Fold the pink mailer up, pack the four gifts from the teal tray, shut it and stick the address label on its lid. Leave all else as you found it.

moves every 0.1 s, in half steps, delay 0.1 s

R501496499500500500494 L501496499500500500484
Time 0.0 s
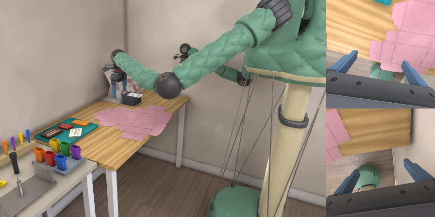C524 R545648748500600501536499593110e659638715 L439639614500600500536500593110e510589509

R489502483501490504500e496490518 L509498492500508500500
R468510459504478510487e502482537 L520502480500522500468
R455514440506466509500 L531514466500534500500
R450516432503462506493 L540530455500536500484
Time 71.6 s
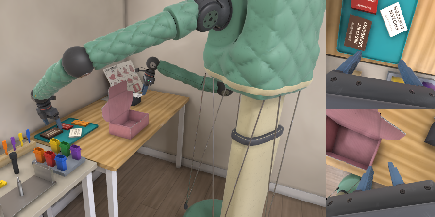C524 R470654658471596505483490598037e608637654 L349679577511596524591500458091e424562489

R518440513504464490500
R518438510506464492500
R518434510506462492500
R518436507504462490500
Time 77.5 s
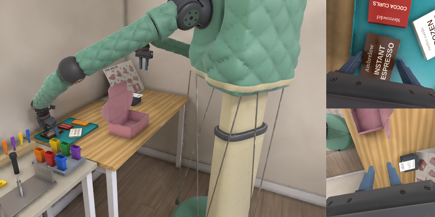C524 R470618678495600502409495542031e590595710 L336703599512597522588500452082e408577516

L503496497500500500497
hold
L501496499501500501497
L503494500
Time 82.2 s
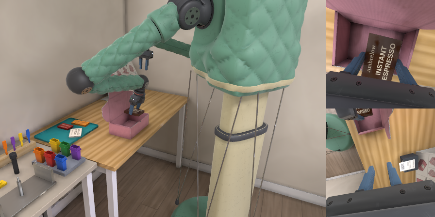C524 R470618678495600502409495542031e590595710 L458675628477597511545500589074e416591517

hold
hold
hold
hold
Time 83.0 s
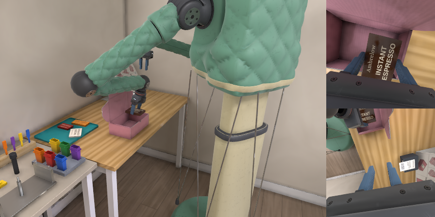C524 R470618679495600502409495542031e590595710 L459678635477597510542500591074e418594521

hold
hold
L491536506
L483578511
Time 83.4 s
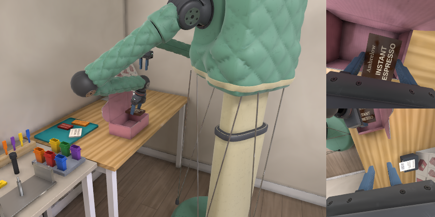C524 R470618678495600502409495542031e590595710 L459678635477597510542500591074e418594520

L486602508e524538519
L491600506e524536519
L497576503e520528514
L501548499501500501509
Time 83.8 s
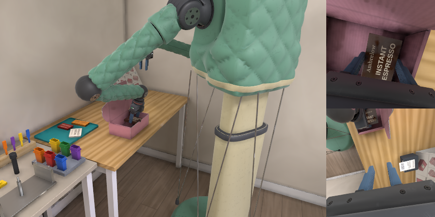C524 R470618679496600502409495542031e590595710 L456697637477597510542501591074e422600523

L503518497
L503502497500500500500
hold
hold
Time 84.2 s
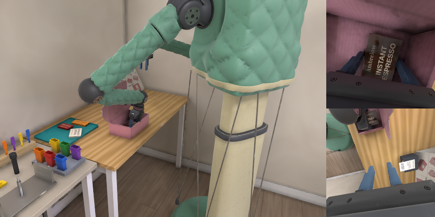C524 R470618678495600502409495542031e590595710 L456703637476597511542500591083e424603523

hold
L509452497
L516406493
L520382492e469460491
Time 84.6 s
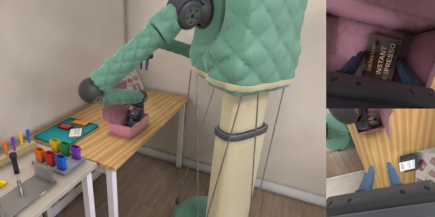C524 R470618678495600502409495542031e590595710 L456703637477597510542501591083e423602523

L519388485e469458491
L492416457500506500500
L465448428500512500500
L449468408500518500500
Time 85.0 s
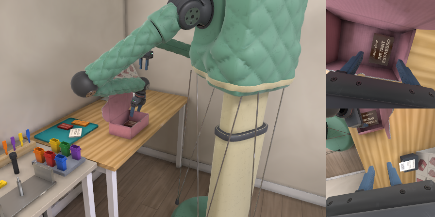C524 R470618678495600502409495542031e590595710 L458679633477597511543500590083e417592518

L449472405500518500500
L449474405500520500500
L450476406500522500500
L447478406500524500500
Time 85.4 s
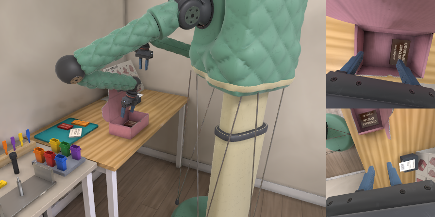C524 R470618678496600502409495542031e590595710 L447674614478597514554500584083e410571502

L449482410500524500500
L443486408499526501500
L439490409499528501500
L436496415500528500500
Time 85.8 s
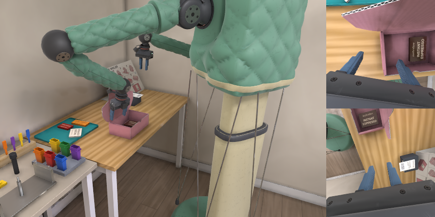C524 R470618679495600502409495542031e590595710 L435670595481597518569500573083e406545490

L427498420500528500503
L420504430500530500500
L411508447500530500500
L406512469500528500500
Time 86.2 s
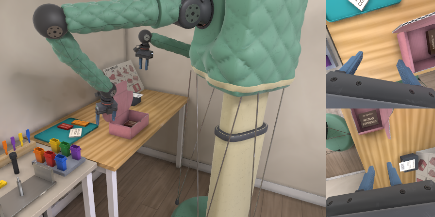C524 R470618678495600502409495542031e590595710 L420671578485597521582500557086e406524485

L397512489500528500500
L401512516500524500500
L403512536500522500500
L410512554500520500500
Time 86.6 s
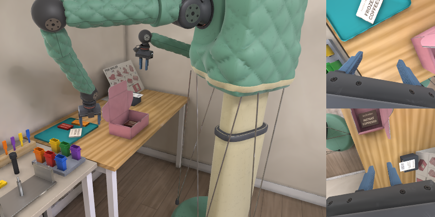C524 R470618678495600502409495542031e590595710 L399674575490597524592500540086e405521484

L416510566499518501500
L426510576499514501500
L434508581501512501500
L438506586501512501500e492586549
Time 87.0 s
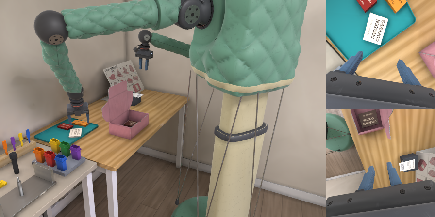C524 R470618678495600502409495542031e590595710 L381677588493597524596500528086e405533488

L445506584500512503500e494584554
L467500555
L491500520
hold
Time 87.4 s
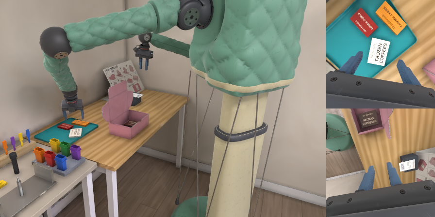C524 R470618679496600502409495542031e590595710 L370679604495597525598500521086e404546495

hold
L503496497500500500500
hold
L500518500
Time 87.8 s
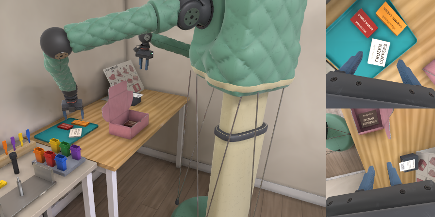C524 R470618678495600502409495542031e590595710 L370679604494597525598500521086e404546496

L500552500
L501582499
L500590497
L501582496
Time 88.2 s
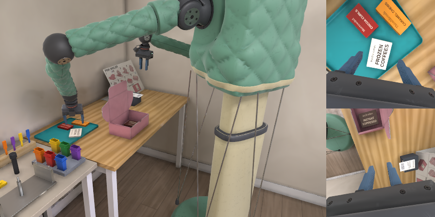C524 R470618679495600502409495542031e590595710 L369686605495597525598500521086e405554498

L503560497
L504538499
hold
L503500500
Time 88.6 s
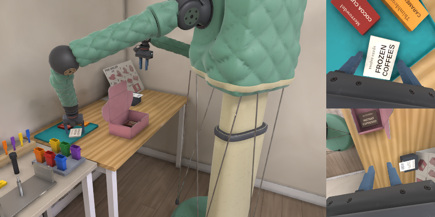C524 R470618678496600502409495542031e590595710 L369702604495597525598500521086e407564502

hold
L501496499500502500497
L501496499
hold
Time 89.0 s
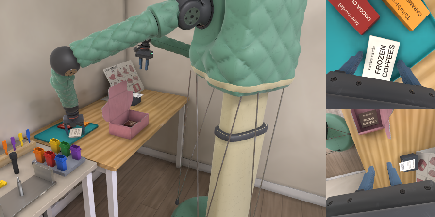C524 R470618678495600502409495542031e590595710 L369704604495597525598500520086e407565503

L503496500500500500497
hold
L504496499501500501497
hold
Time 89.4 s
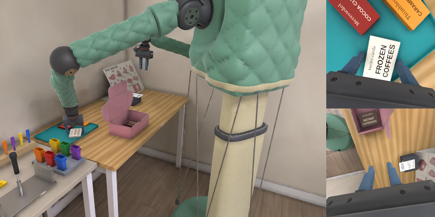C524 R470618678495600502409495542031e590595710 L369704604495597525598500520080e407565503

L501496499500500500497
L501496499
L503496500500500500497
hold
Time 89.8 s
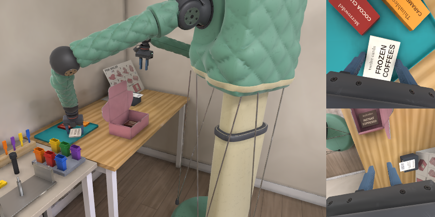C524 R470618678495600502409495542031e590595710 L369704604495597525598500520074e407565502

L503496500500500500497
hold
L503496500499500501497
hold
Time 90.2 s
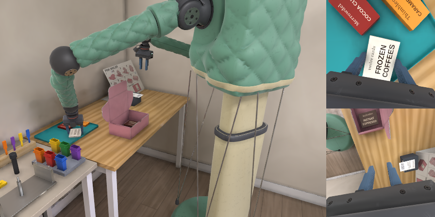C524 R470618678495600502409495542031e590595710 L369704604495597525598500520070e407565502

hold
hold
L503464497
L506432492500498500500
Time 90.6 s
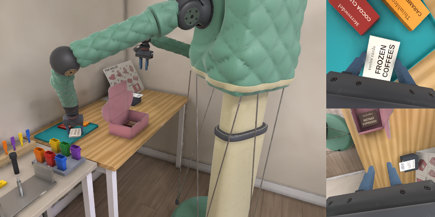C524 R470618678495600502409495542031e590595710 L369703604495597525598500520070e407565503

L516422459500488500500
L538440424500480500500
L556452406500478500500
L569458413500480500500
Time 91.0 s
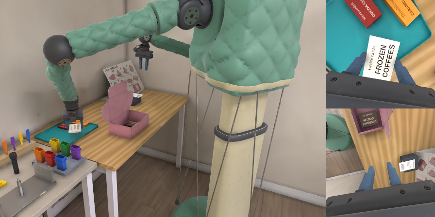C524 R470618678495600502409495542031e590595710 L372691596493597524596500527070e405551494

L579462420500480500500
L584464426500480500500
L591468433500482500500
L598468437500480500500
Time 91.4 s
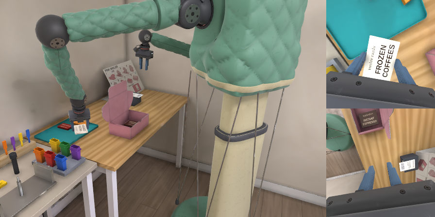C524 R470618678495600502409495542031e590595710 L387684580489597523591501541070e405533487

L604470449501480499500
L608468459500480497500
L612472474499478499500
L612474491500476500500
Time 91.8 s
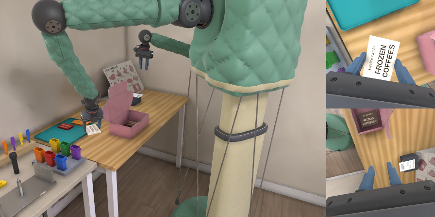C524 R470618678495600502409495542031e590595710 L408678569486597522585500553070e406521484

L614480514500476500500
L606484534500476500500
L597490559500474500500
L583494579500474500500
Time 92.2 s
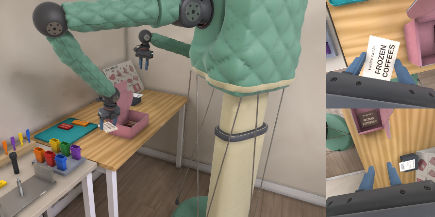C524 R470618678495600502409495542031e590595710 L430674571482597519575500567070e406526484

L567498594500474500500e508622528
L553504600500476500500e509624541
L543508609500476500500
L531512609500476500500
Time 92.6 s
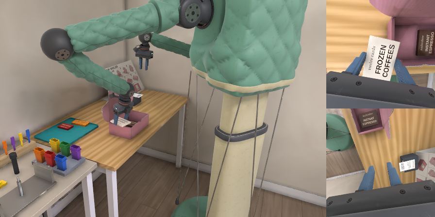C524 R470618678495600502409495542031e590595710 L444674590479597516561500579070e408550489

L523518609500474500500
L516520599500472500500
L508512562500482500500
L505502523
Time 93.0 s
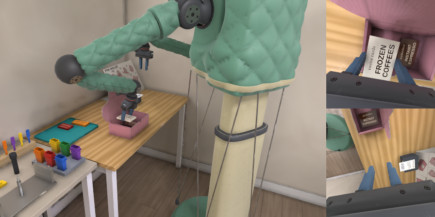C524 R470618679495600502409495542031e590595710 L448677609477597512547500588070e412575501

hold
L504496496501500501500
hold
hold
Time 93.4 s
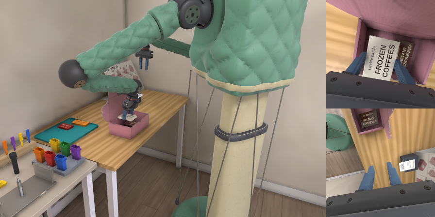C524 R470618678495600502409495542031e590595710 L449678615477597511542500591070e413578503

L491536506
L483576508
L486602506e521552524
L491598503e521550524
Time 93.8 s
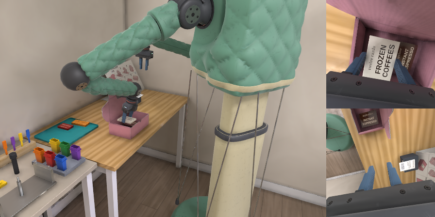C524 R470618678495600502409495542031e590595710 L448683615477597511542500591070e415582504

L499576501e520542520
L501546499500498500509e515528513
L503518497
hold
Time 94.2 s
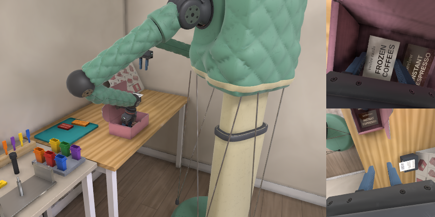C524 R470618678495600502409495542031e590595710 L446702616477597510542500591070e419590507

L503498500
hold
hold
hold
hold
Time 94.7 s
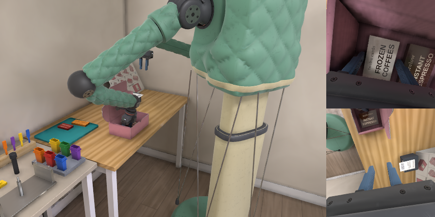C524 R470618678495600502409495542031e590595710 L446704616477597510541500591079e419590507

L510450496
L517404492
L518382490
L513388487e470444487
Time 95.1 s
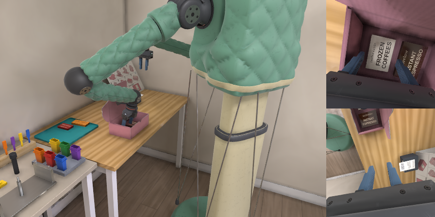C524 R470618678495600502409495542031e590595710 L448692615477597510541500591079e417586505

L481418463e468424473
L447452434e468404459
L436474415500500500500
L439474409500500500497
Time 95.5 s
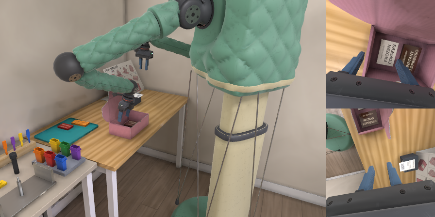C524 R470618678495600502409495542031e590595710 L442677606477597510541500591079e411570498

L444472400
L449472402
L447476403500498500500
L442478406
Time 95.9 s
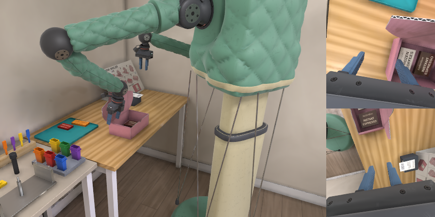C524 R470618678495600502409495542031e590595710 L430672586477597510541500591079e407546488

L432480413
L419484426
L407492451
L396496476500498500500
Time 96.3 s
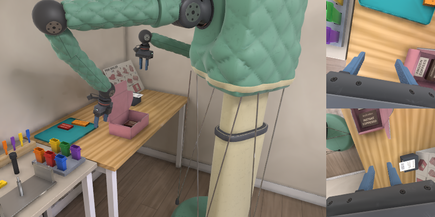C524 R470618678495600502409495542031e590595710 L414670570477597510541500591076e406523484

L394500506
L398504527
L401508544500500503497
L408510557
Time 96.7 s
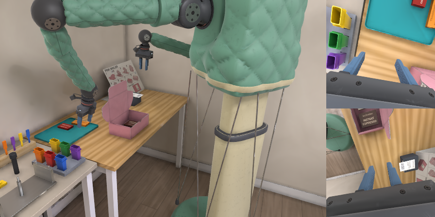C524 R470618678495600502409495542031e590595710 L392671572477597510540500592076e405519485

L413510566500498500500
L417510570500498500500
L420510576
L424510580
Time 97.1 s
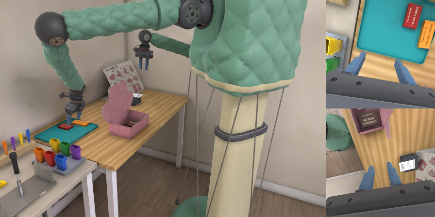C524 R470618678495600502409495542031e590595710 L373674586477597510539500592073e405533487

L428510581e498598552
L430510586
L435510588
L443510593
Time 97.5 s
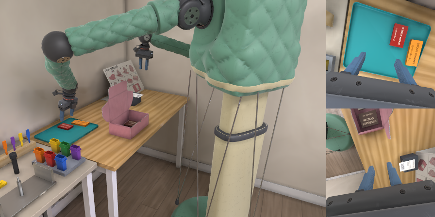C524 R470618678495600502409495542031e590595710 L358677603477597510539500592073e405550496

L450508597500498503500
L458506594
L477502562
L493498524
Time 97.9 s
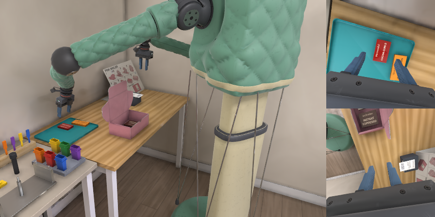C524 R470618679496600502409495542031e590595710 L347679622477597510538500592073e405567510

hold
hold
hold
L503496500
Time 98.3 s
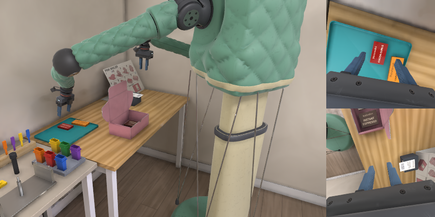C524 R470618678495600502409495542031e590595710 L347679623476597510538500592073e405569513

L501516501
L501552501
L503582497
L501590496e518562547
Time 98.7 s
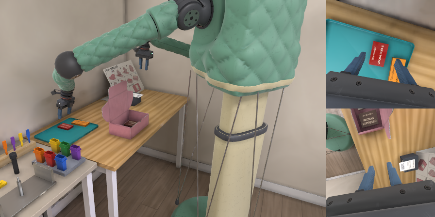C524 R470618679495600502409495542031e590595710 L347687624476597510539500592073e406572515

L503580497
L503560500
L503536497
L503514497
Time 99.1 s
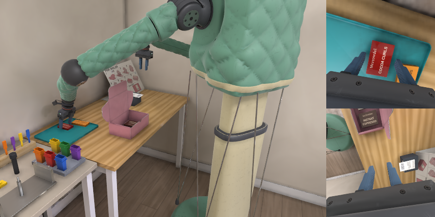C524 R470618678495600502409495542031e590595710 L346701623476597510539500592073e409581521

hold
hold
L503496500500500500497
hold
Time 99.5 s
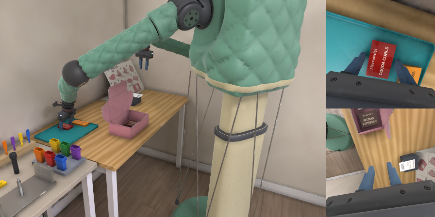C524 R470618678495600502409495542031e590595710 L347704623476597510538500592073e410583521

L503496500500500500497
hold
L503496500500500500497
hold
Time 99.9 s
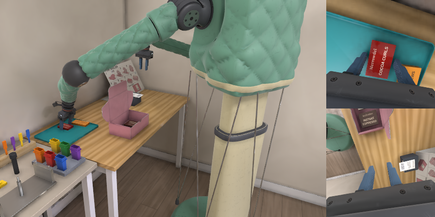C524 R470618678495600502409495542031e590595710 L347704623476597510539500592064e410583521

L501496499500500500497
hold
L501496499500500500497
hold
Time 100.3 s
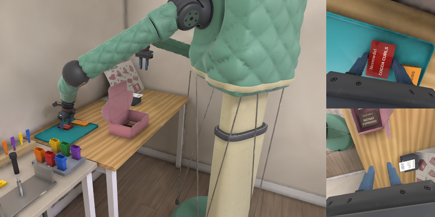C524 R470618678495600502409495542031e590595710 L346704623477597510539500592058e410583522

L504496499500500500497
hold
L503496500501500501497
hold
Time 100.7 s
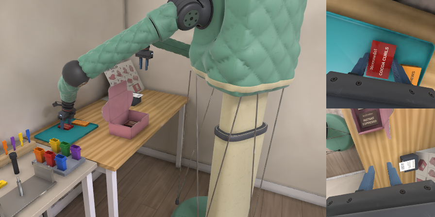C524 R470618678495600502409495542031e590595710 L347704623477597510539500592055e410583522

L501496499
hold
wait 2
L503462500
L504430493
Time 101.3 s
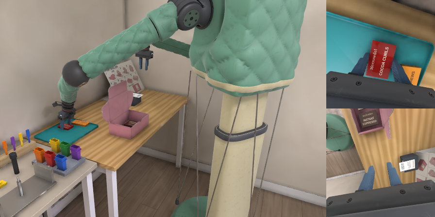C524 R470618678495600502409495542031e590595710 L347703623477597510539500592055e410583521

L510424459
L525442422500502500500
L539456403
L550460406e492430438
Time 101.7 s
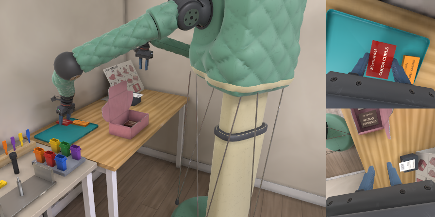C524 R470618678495600502409495542031e590595710 L350690613476597510539500592055e407572510

L562466409e493426442
L570470414
L579476420
L583474424
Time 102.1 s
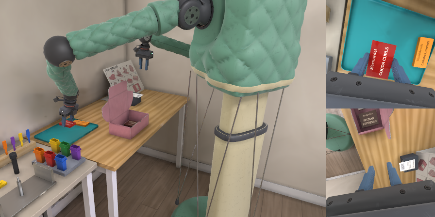C524 R470618678495600502409495542031e590595710 L361685597476597510539500592055e406554496

L588478433
L593480434499502499500
L600482439
L600480444
